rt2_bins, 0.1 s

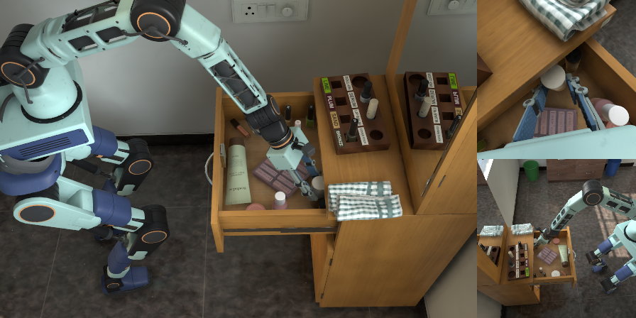R 610 -315 680, 38 -36 -85, -68 -73 1, 41. Base. Camera 281 -912 1817, 12 55 -83, 95 -30 -6

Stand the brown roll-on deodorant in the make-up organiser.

0 123 130 130 128 128 128 192 128 128 128
